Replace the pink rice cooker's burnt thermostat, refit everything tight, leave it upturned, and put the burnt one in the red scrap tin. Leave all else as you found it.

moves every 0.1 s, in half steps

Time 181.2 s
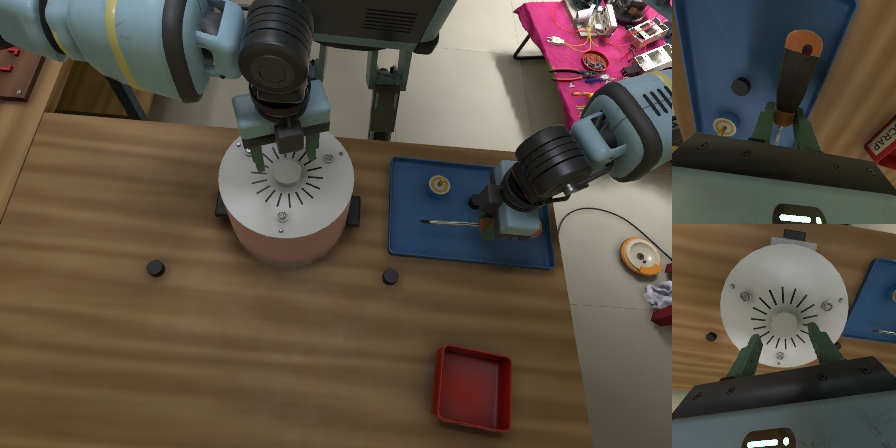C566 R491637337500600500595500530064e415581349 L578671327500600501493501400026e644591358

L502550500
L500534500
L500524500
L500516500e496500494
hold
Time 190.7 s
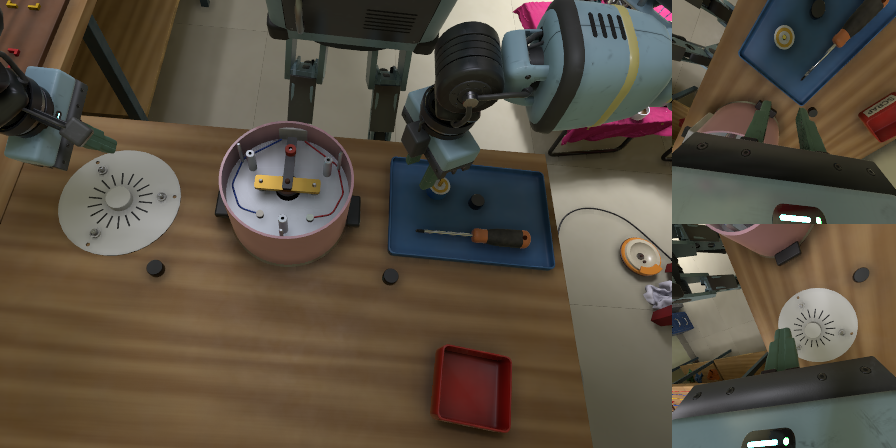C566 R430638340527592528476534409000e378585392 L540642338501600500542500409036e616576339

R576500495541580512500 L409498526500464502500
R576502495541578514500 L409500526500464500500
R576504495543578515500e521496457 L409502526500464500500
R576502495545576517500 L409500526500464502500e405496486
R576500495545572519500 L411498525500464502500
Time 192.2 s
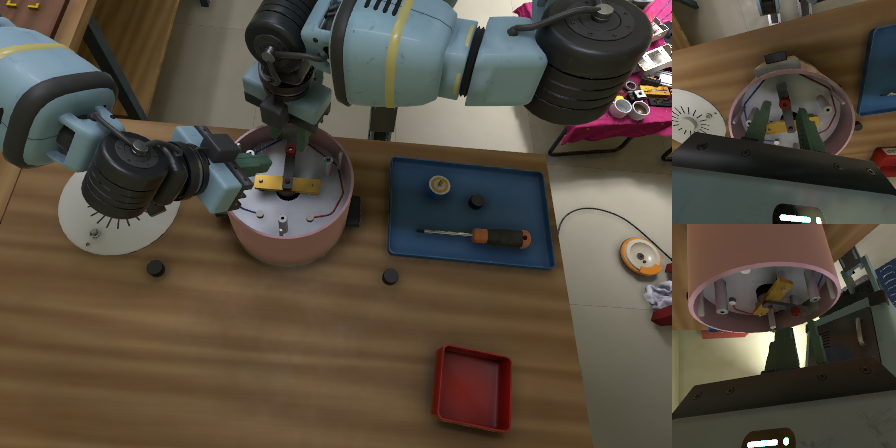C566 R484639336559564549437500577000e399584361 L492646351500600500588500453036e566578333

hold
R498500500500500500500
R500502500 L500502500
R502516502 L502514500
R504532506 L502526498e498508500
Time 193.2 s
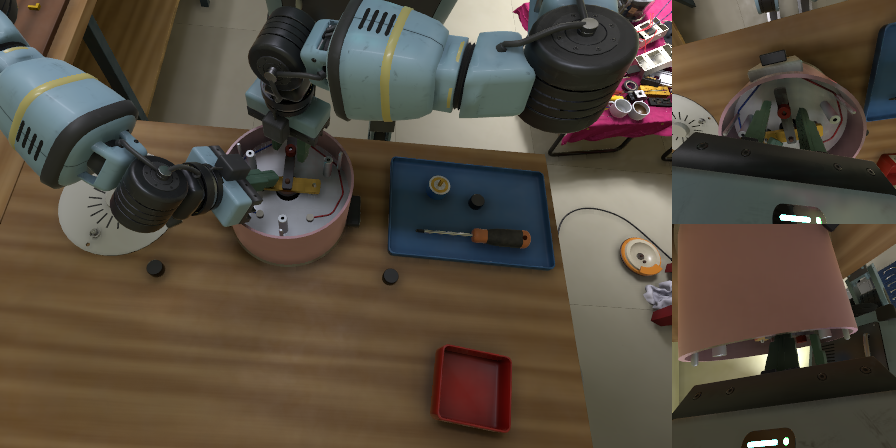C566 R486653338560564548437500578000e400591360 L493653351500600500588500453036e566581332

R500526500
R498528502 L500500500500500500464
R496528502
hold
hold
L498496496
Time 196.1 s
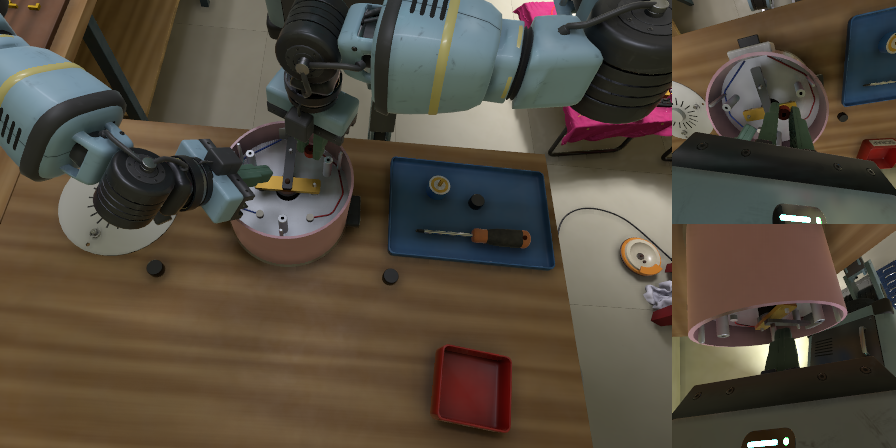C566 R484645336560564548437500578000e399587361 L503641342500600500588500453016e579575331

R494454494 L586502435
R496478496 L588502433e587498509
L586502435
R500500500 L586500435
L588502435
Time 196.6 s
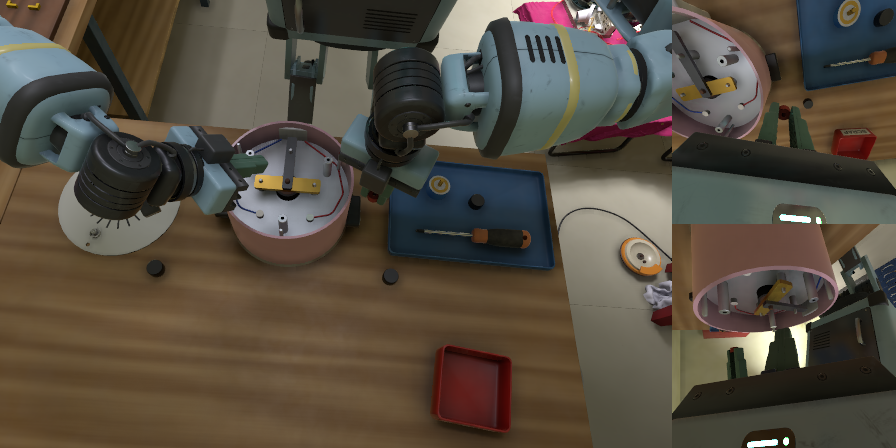C566 R483639336559564548437500578000e398584362 L527641324500600501588500453016e603576334

L586502433
L582506435e557502521
L575516443
L563528452
L550548463
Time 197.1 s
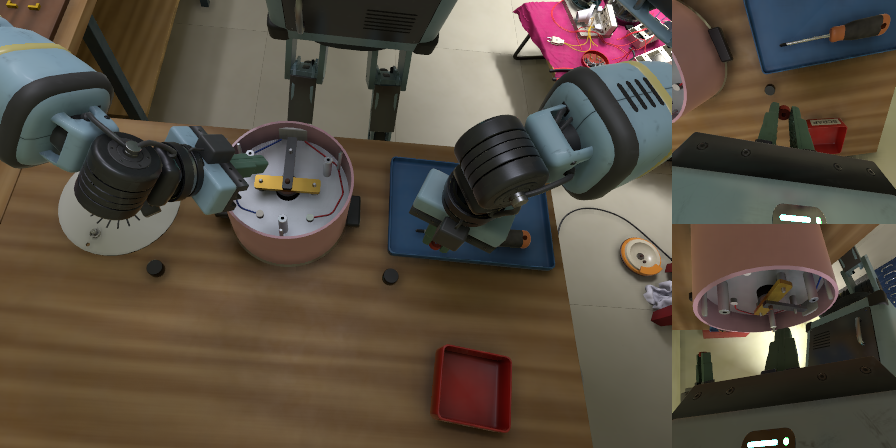C566 R483638336559564548437500578000e398584362 L548645308500600501588500453016e618578339

L534568474
L519586485e500538498
L509598491e492542496
L502600498e488548495
L498594500e486548495
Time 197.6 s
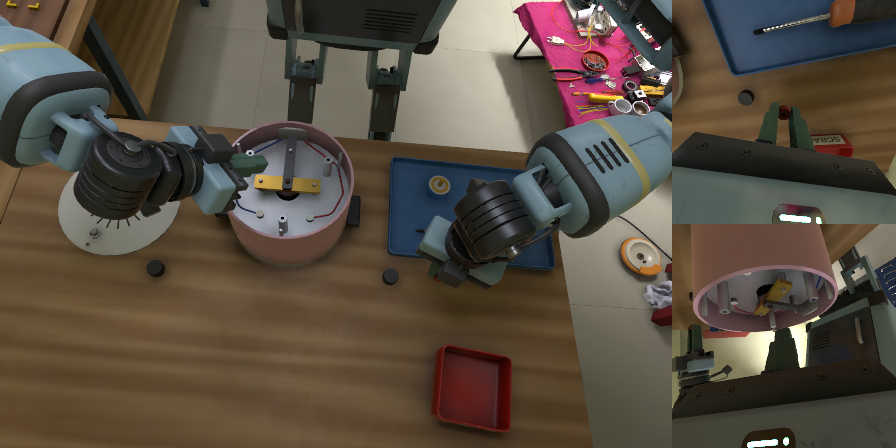C566 R483638335559564548437500578000e398584362 L554668304500600501588500453016e618589339

Re502496498 L498574500
L500546498
L500532500
L500524502
L500510500
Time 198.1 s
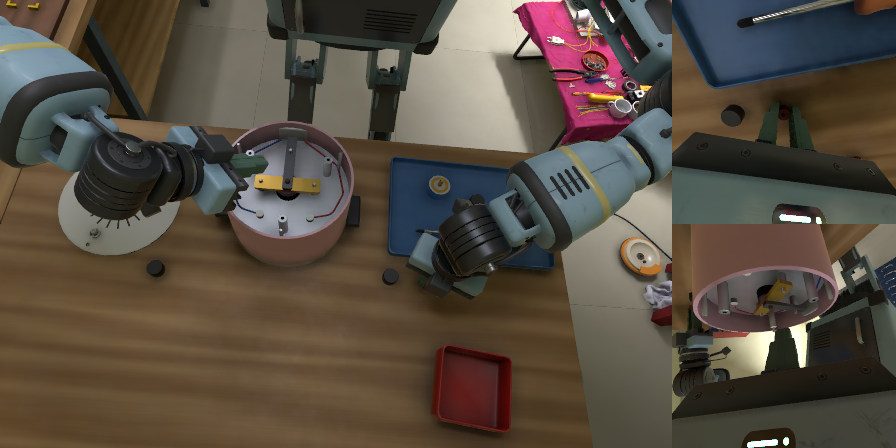C566 R483638336559564548437500578000e398584362 L554681304500600500588500453016e616596339

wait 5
R502500498
hold
hold
hold
L500504500
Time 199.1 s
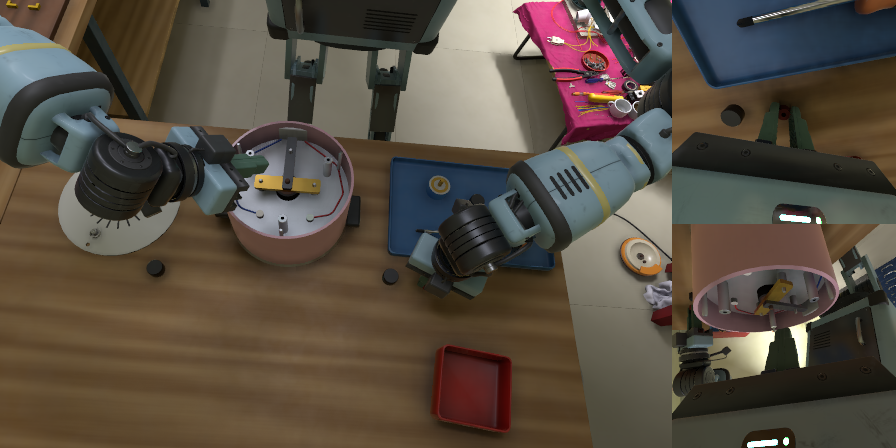C566 R483639335559564548437500578000e398584362 L554681304500600500588500453016e616597339

L500502500500500500520
hold
hold
hold
L500498500
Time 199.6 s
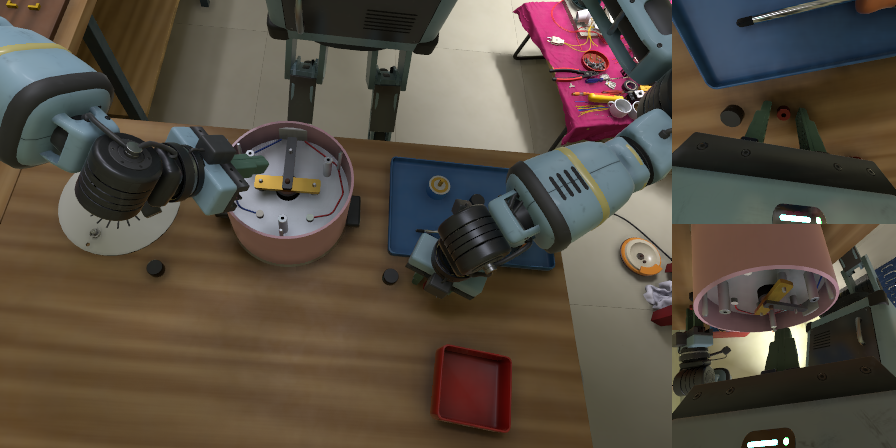C566 R483638335559564548437500578000e398584362 L554681304500600500588500453036e616597339

L500486500
L500468500
L500440498
L498416498
L500402500e512446503
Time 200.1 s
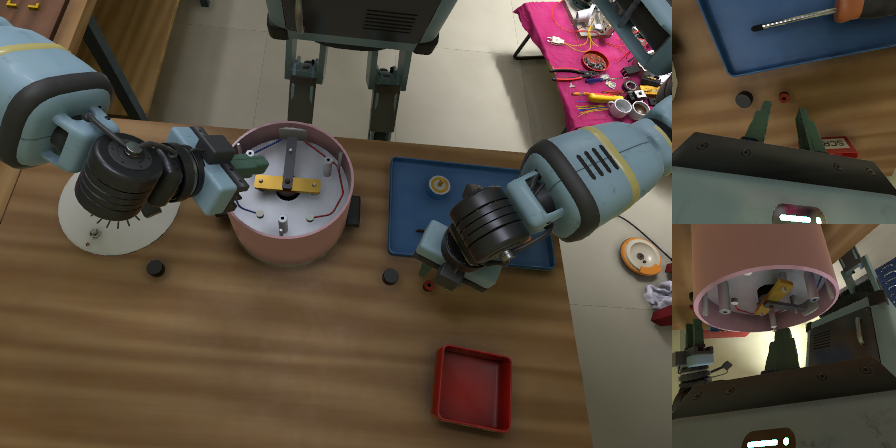C566 R483638335559564548437500578000e398584362 L553666304500600500588500453036e618591339

L498400502e510444503
L490406507500498500500e506452504
L481420513502496500500e496462500
L465438522502494500500e484468495
L450458535500490500500
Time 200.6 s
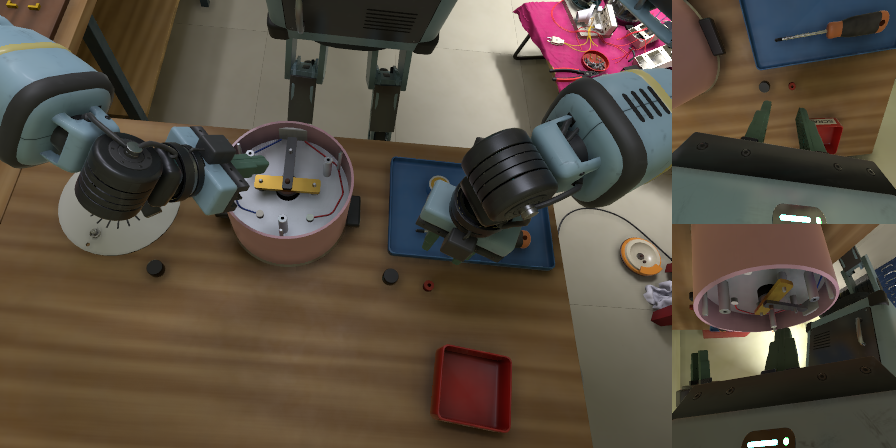C566 R483639335559564548437500578000e398583362 L548644307500600501590500457036e618578339

L433478546500486500500
L421490553500484500500
L417498557500482500500
L415500557500482500500e433488480
L413500557502482500500
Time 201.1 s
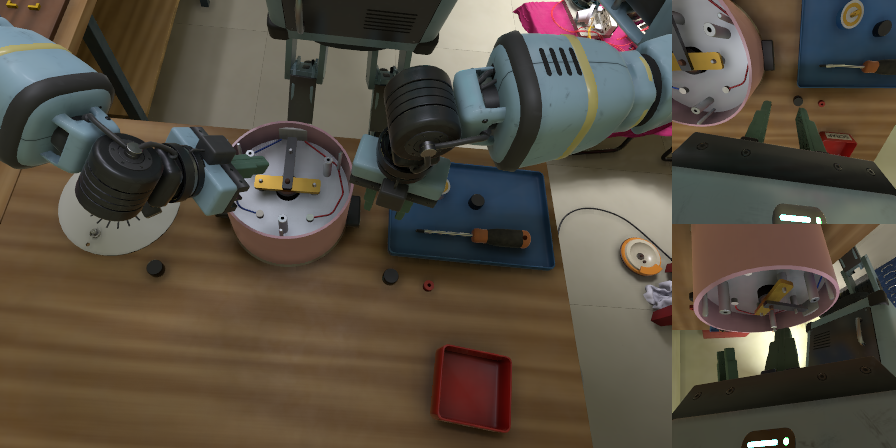C566 R483639335559564548437500578000e398584362 L526642322501600500596500472036e603575334

L411500559502482500500
L411500559500482500500
L413500559500484500500
L415500557500484502500e416494499
L419500555500482502500
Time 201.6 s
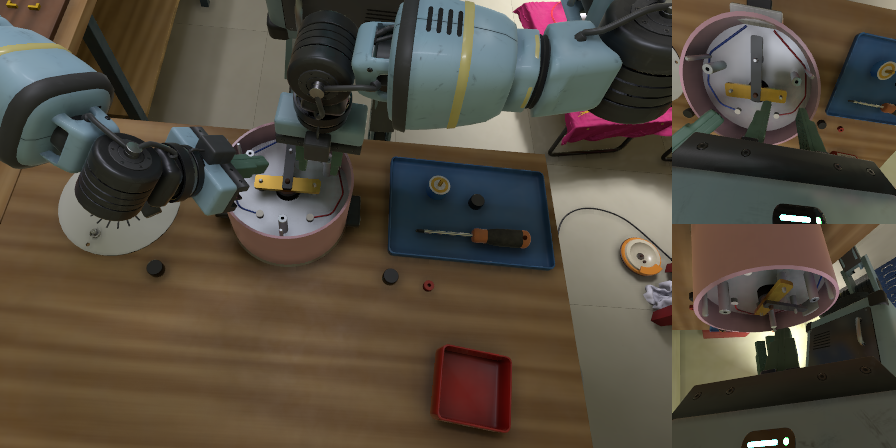C566 R483638335559564548437500578000e398584362 L502642339501600500599500488036e580575332

L433502546500486502500
L450508533500490500500
L471516518500494500500
R500500500 L489520509
L498514502
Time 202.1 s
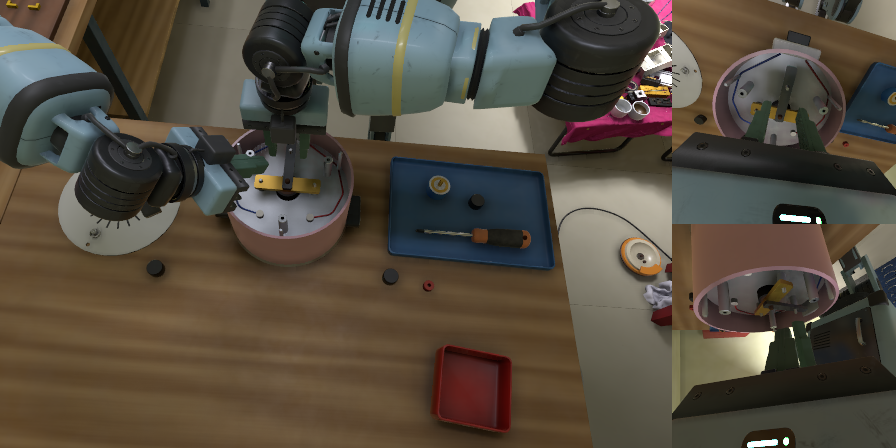C566 R483639335559564548437500578000e398584362 L492645345501600500600499495036e567576333

hold
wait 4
L502500502
hold
hold
hold
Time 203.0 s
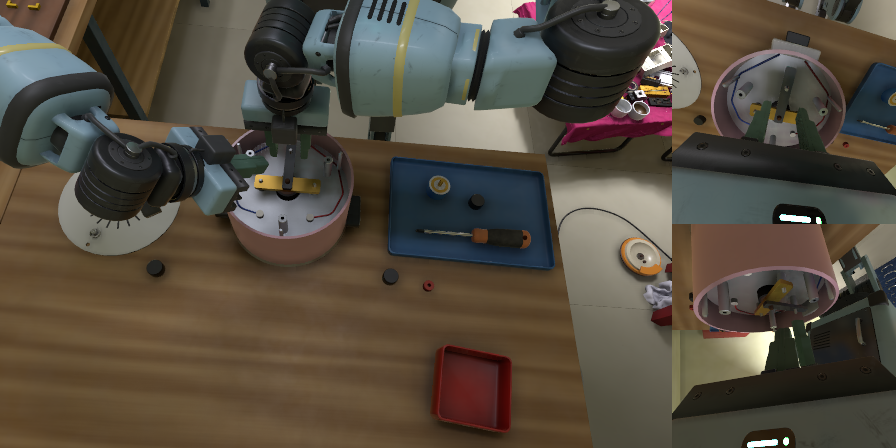C566 R483639335559564548437500578000e398584362 L493645345500600500600500495036e567577333

L498518500
L498536500
L500542500
L500538500
L500524500
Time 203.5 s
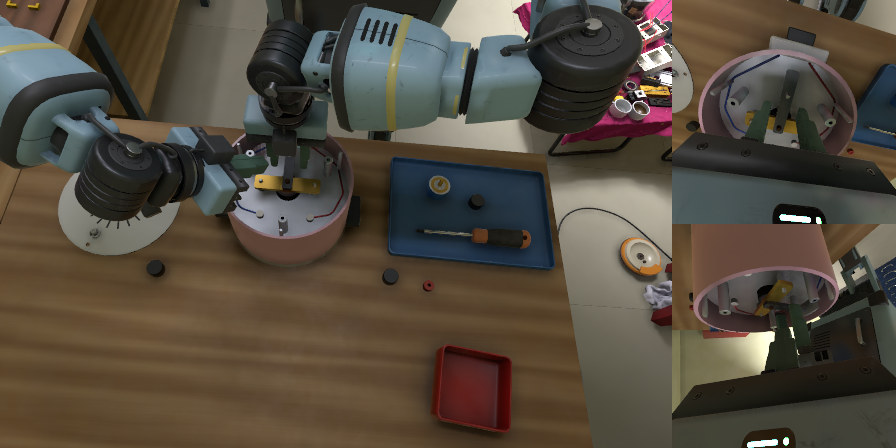C566 R483639335559564548437500578000e398584362 L492654345501600500600499495036e566582332

hold
hold
L500500500500500500474
hold
hold
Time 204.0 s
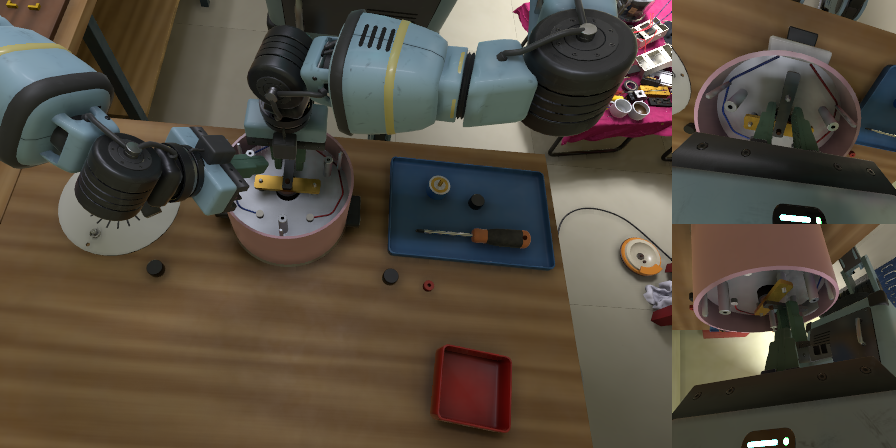C566 R483639335559564548437500578000e398584362 L492655346500600500600500495016e566582332

hold
hold
hold
L500488500
L500478500e502480500
L500468500
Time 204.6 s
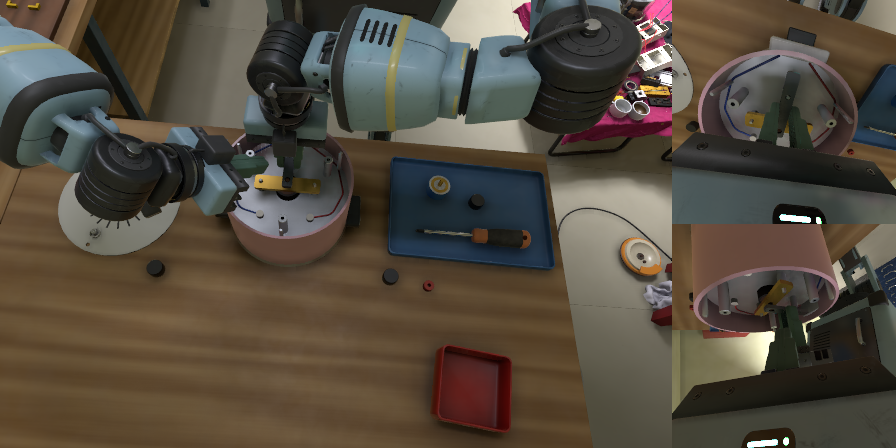C566 R483639335559564548437500578000e398584362 L492652345500600500600500495015e567580332

L500462500
L504458492
L511462483500502500500
L522476461500506500500
R500500500500498500540 L532490438500508500500
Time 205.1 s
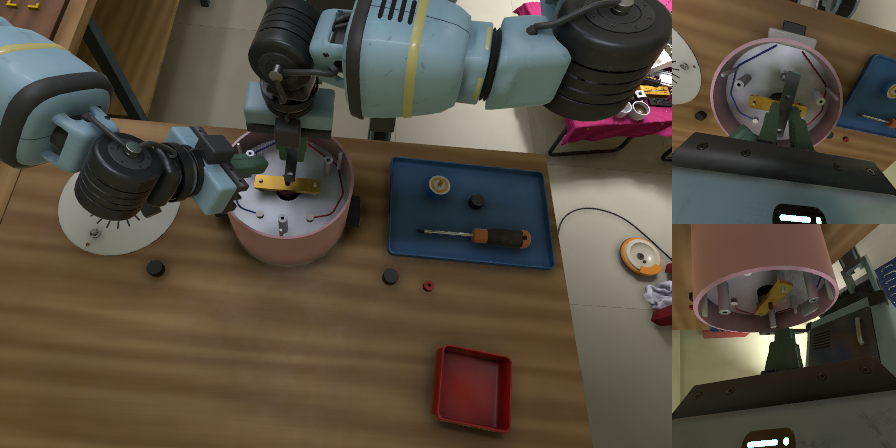C566 R483639336559564548437500578000e398584362 L495643341500600500600500493015e571576332

R502502500494492498540 L541498421500510500500
R504502500484484497535 L549500409500512500500e550500497
R506502502472472494500 L552500405500514500500
R506504504459458490500 L552500403500514500500
R508506504451452491500 L550502405500514500500
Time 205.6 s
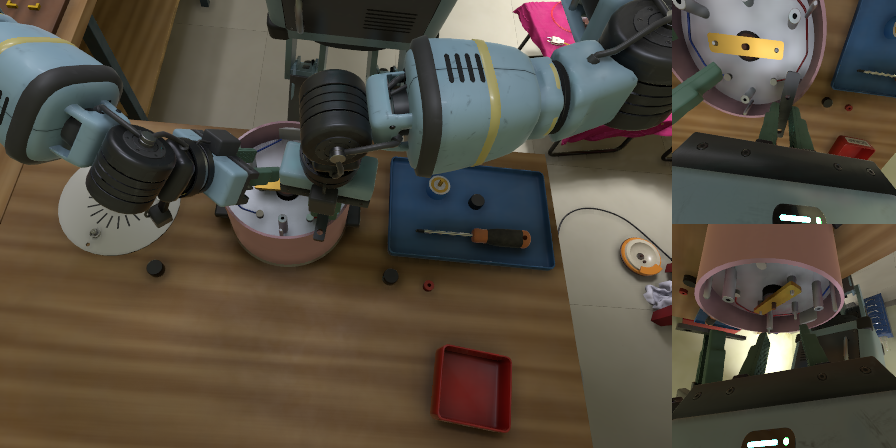C566 R484639336552572546422518560042e400583361 L508643316500600501598500481015e583577331

R508504502449448489500 L550502405498512500500
R508504502451446489500 L545514417498512500500e514510499
R508504502453446491500 L538528430498510500500e508512500
R508504502456442495500 L529544444498508500500
R508504502460440498500e519484485 L522560459500506498500
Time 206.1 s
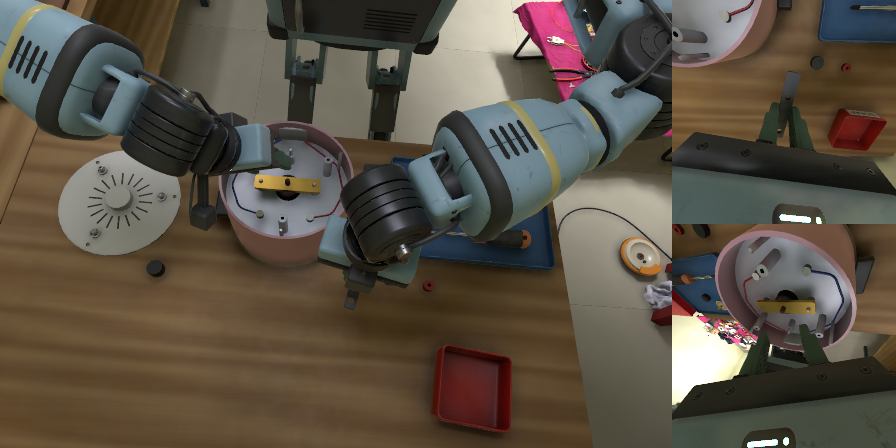C566 R486640336538586533408540499042e402581359 L519648295500600501596500471015e587582331

R508504502462438498500e521482485 L513582475
R508504502462436500500 L505596488
R508502500464436500500 L500598496
R508502502466436502500 L498594500
R508502502470434506500 L498572500
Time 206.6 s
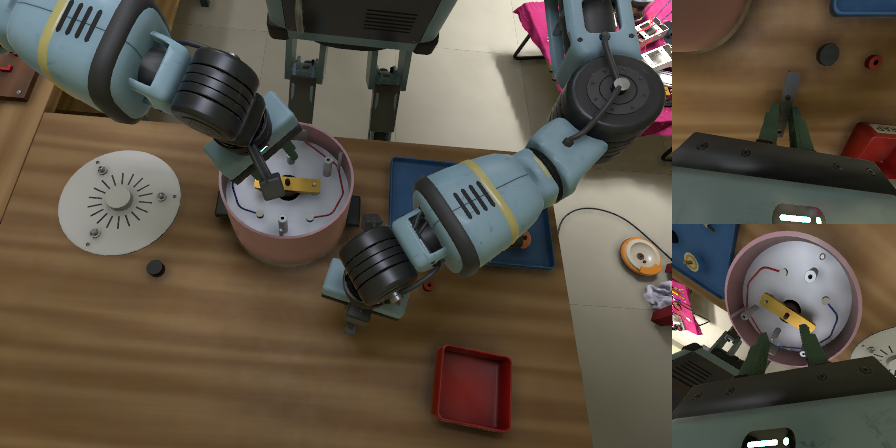C566 R489641336521596518430528435042e407578355 L521674291501600501595500470015e582597332

R508502502475432510500 L500548500
R508502502477432511500e535480480 L502530500
R508502502479434513500 L500522502e496506500
R506504500481442511500 Le498498500
R506506498484454507500 L500504500
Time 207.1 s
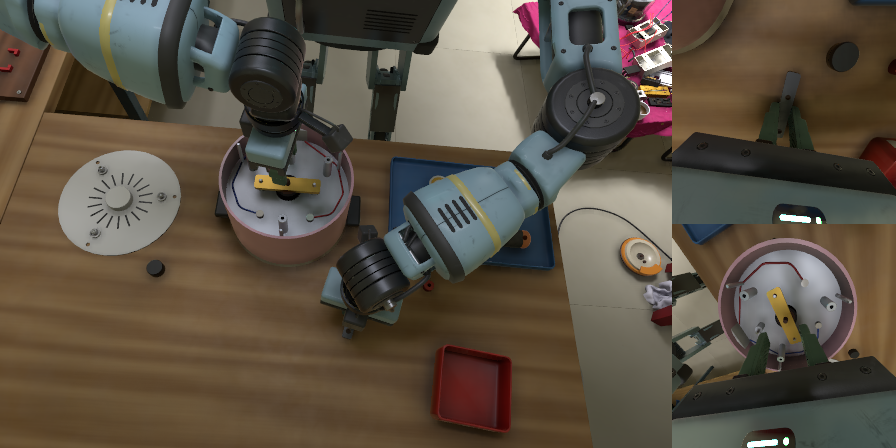C566 R491642337503600504482504402042e415573350 L521681291500600501595500470015e581601332

R502516500490472505500
R500520500496488502500
R500514500
hold
R500500500500500500500
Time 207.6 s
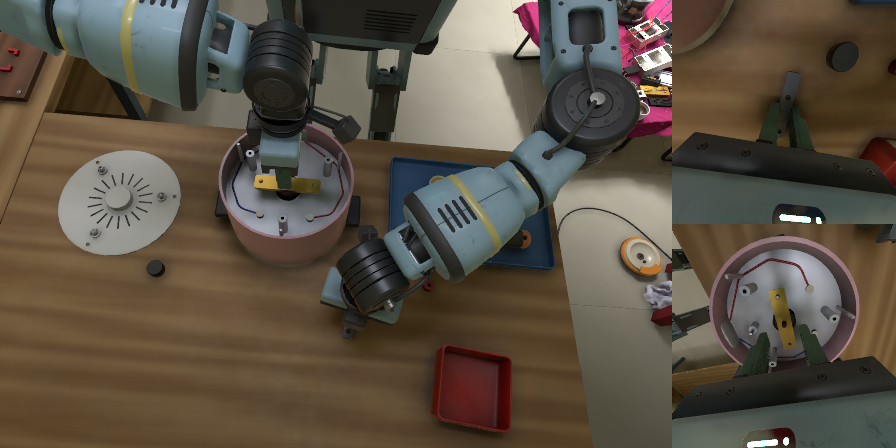C566 R491645337500600500495500400042e417575349 L521682291501600501595500470015e581601332

hold
L500500500
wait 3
L500500500500500500519
hold
hold
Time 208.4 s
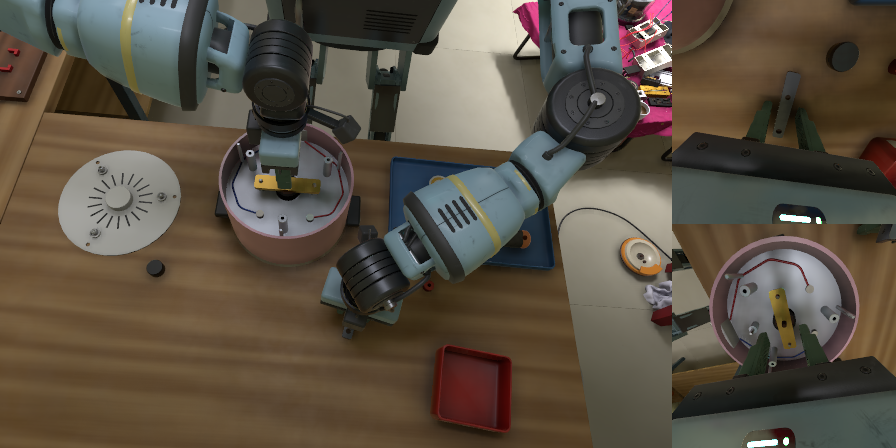C566 R491645337500600500495500400042e417575349 L521682291501600501595500470034e581601332

hold
hold
R502508498 L500490500
R502520498 L500476500
R500532500 L500466500
R500542500 L500464500
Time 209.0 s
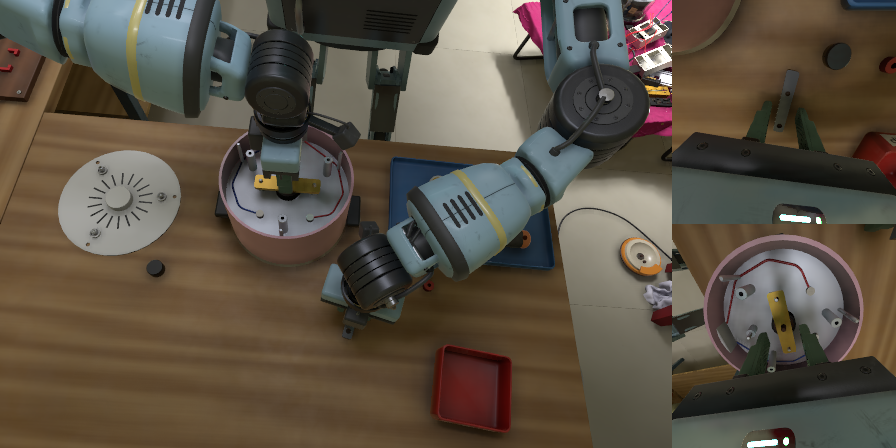C566 R491649336500600500495500400042e417577348 L521677292500600501595500470034e582598332

R500540500 L500476500
R500530500
R500516500 L500500500
R500506500
hold
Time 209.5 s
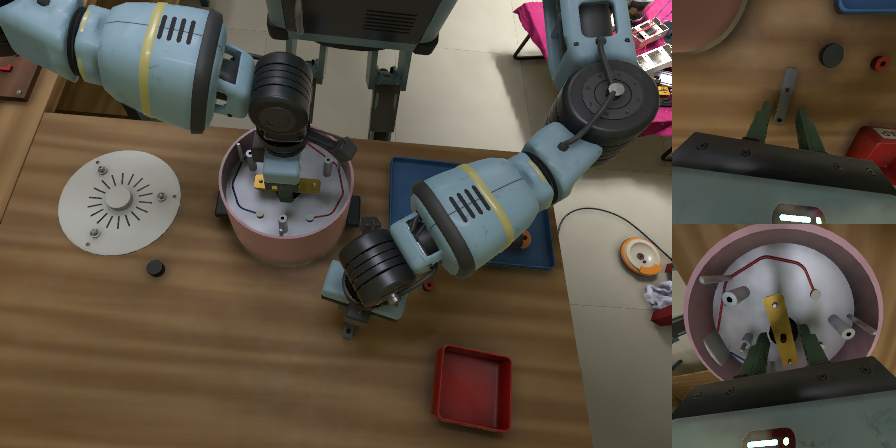C566 R491656336500600500495500400042e418581348 L521674291501600501595500470034e583597331

R500500500500500500476
hold
hold
hold
hold
hold
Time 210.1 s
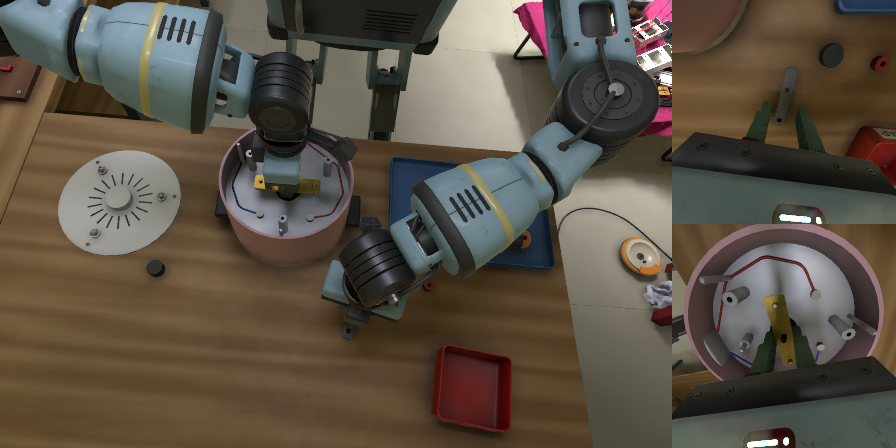C566 R491656336500600500495500400023e418581348 L521674291501600501595500470034e583597331

R500490500500500500494 L500486500
R500480500 L500468500
R500470500 L500442500
R500464500 L500422502e514452497
R498454500 L498410502500502500500e512444499
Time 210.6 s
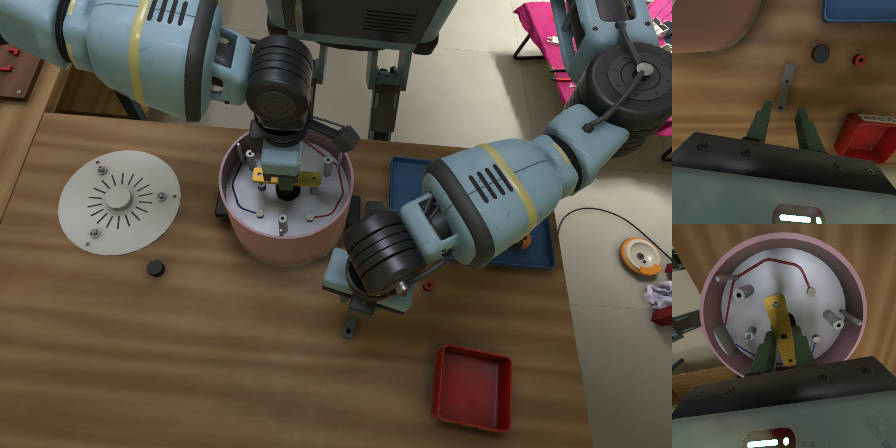C566 R491649336500600500495500400023e417578348 L521660292500600500595500470034e585590331

R492446500 L494412508500504500522e510448501
R478454497 L487424521500506500500
R458474499 L480440535500510500500
R434488496e446492537 L467458550500516500500
R414496495e429496552 L458474565502522500500
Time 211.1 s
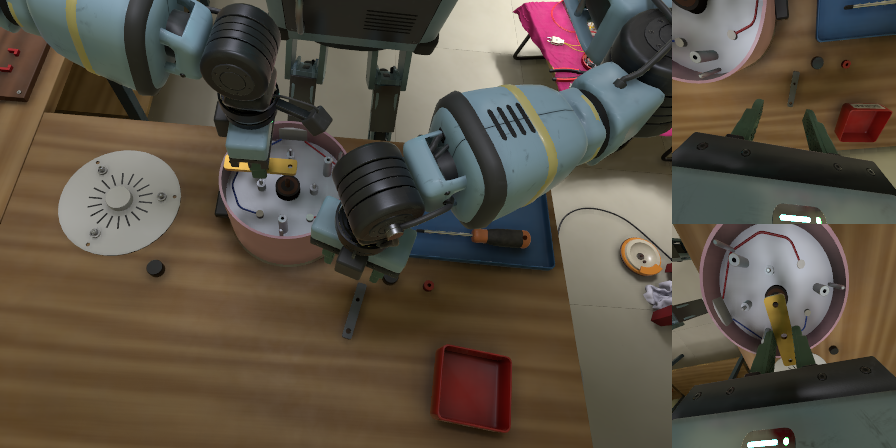C566 R480640336500600500495500400023e408573355 L515643301500600500592500460056e586579331

R402500496e424504563 L450490575502526500500
R398500496 L447498581500528500500
R398500496 L445502585500528500500
R397500494 L445500585500526500500
R397500494 L447500583500526500500e456492503
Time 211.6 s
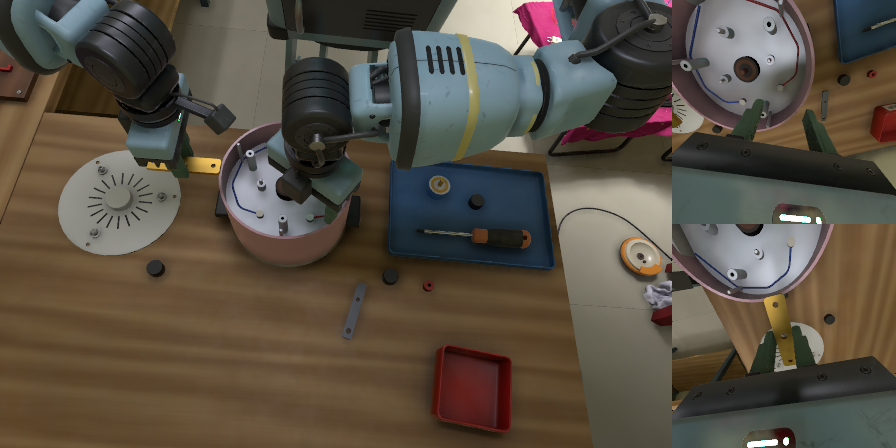C566 R452640335501600500495500400023e389576374 L501642324500600500578500438056e578578331

R400500496 L449502579502526500500e454492505
R404500496 L458504565502522500500
R412498495 L471506548500516500500
R436500496 L486516527500508500500
R460500496 L493520510
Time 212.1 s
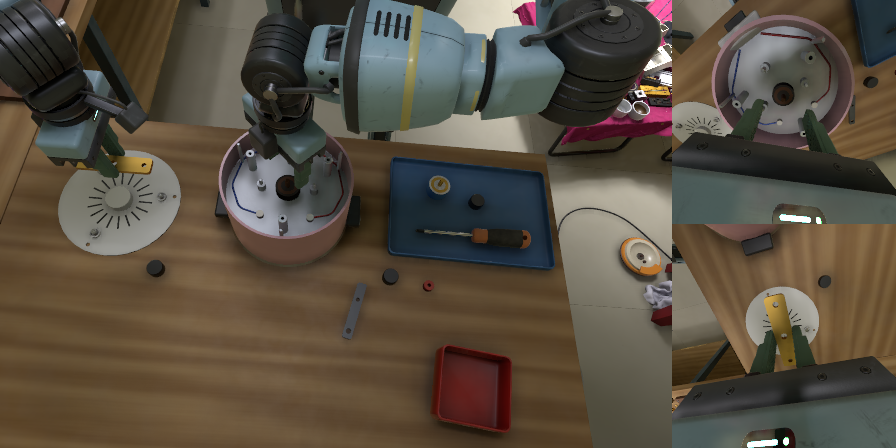C566 R429640334500600500495500400023e379579391 L492644337500600500568500426056e568578332

R482500499 L498514502502502500500
hold
hold
hold
hold
L500516498
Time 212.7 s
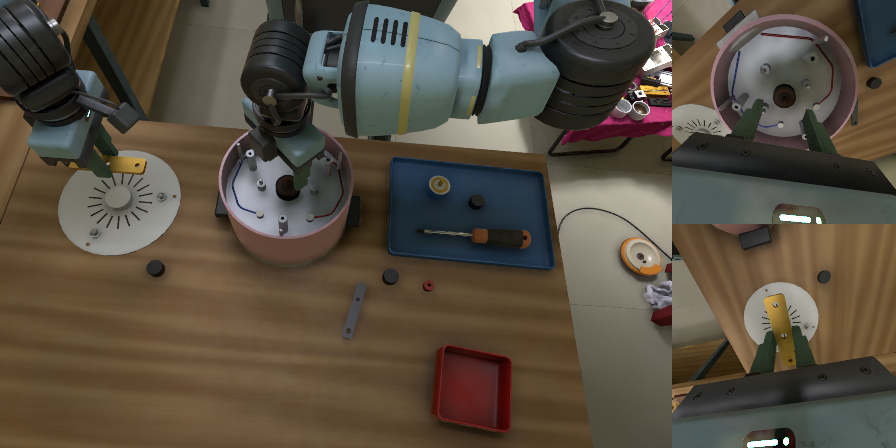C566 R428640334500600500495500400023e378580392 L492646337500600501567500426056e568579332

L502532498
L502546500
L500552500
L500548500
L500536500
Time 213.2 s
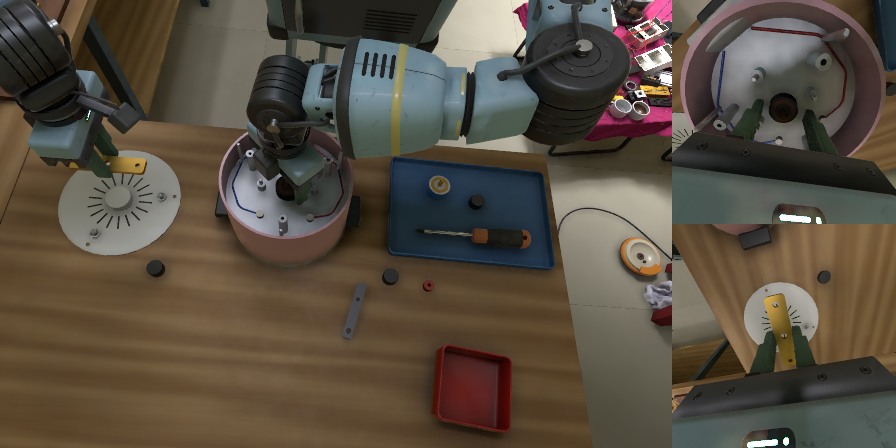C566 R428640334500600500495500400023e378580392 L492658337501600501567500426056e567586332

L500520500
Le498496500
hold
hold
hold
L500500500500500500477
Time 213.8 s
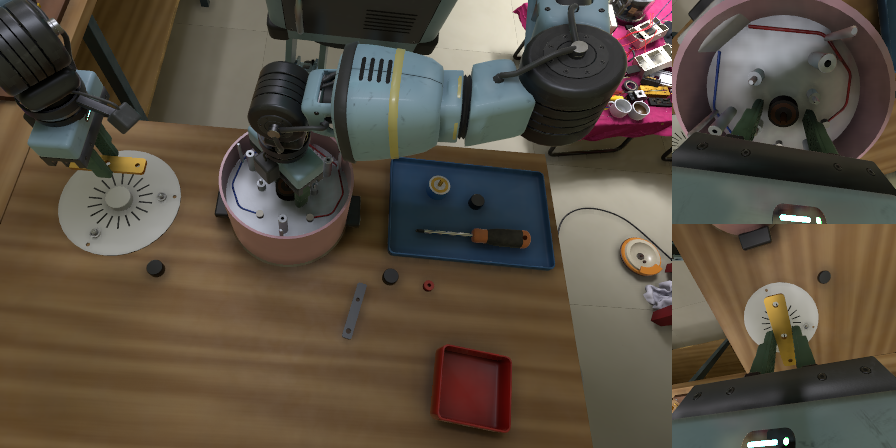C566 R428640334500600500495500400023e378580392 L492660337500600501567500426056e567587332

hold
hold
hold
hold
L500500500500500500493
L500500500500500500504
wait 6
L500490500
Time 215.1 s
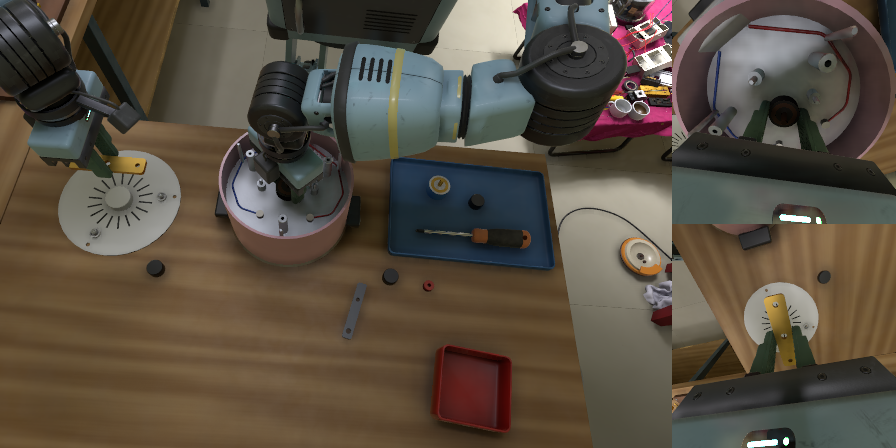C566 R428640334500600500495500400023e378580392 L492659337501600501567500426039e567587332

L500478500
L500462500
L500448502
L502436500
L506430496
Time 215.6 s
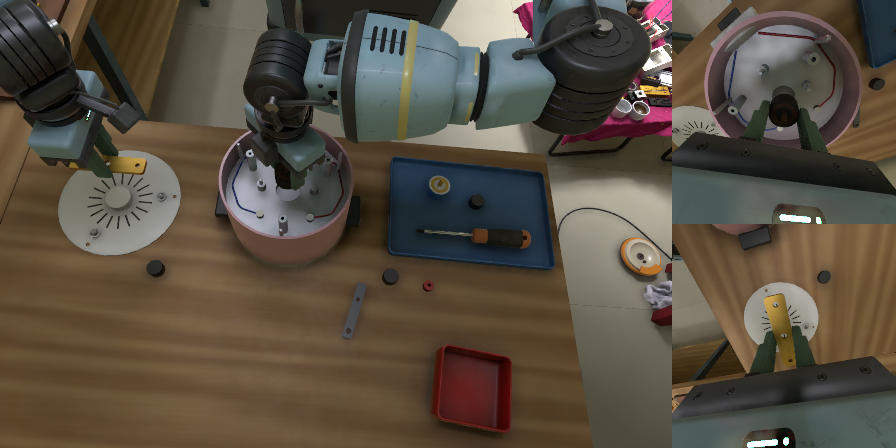C566 R428640334500600500495500400023e378580392 L492646337500600501567500426039e568581332

L517444483
L530468470e532476498
L547486453
L564494436
L574500427
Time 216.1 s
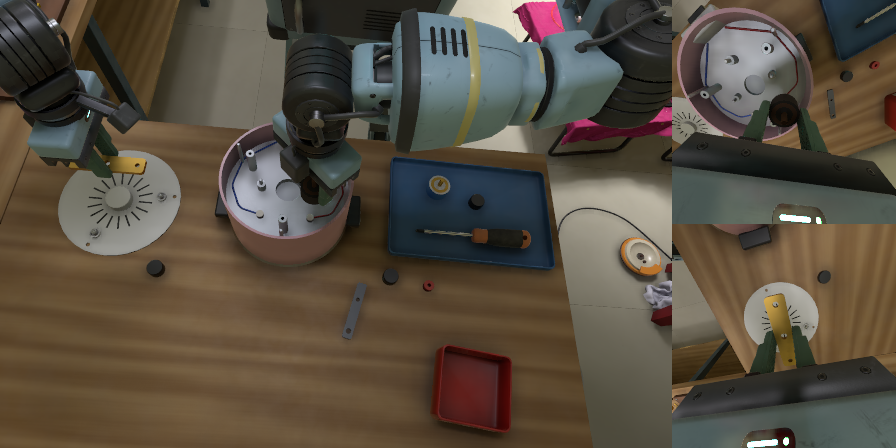C566 R428640334500600500495500400023e378580392 L505639325500600501567501426039e579576331

L575502423
L575500423
L575498423e558498506
L576500425498500500500e551496507
L576500425e547502507
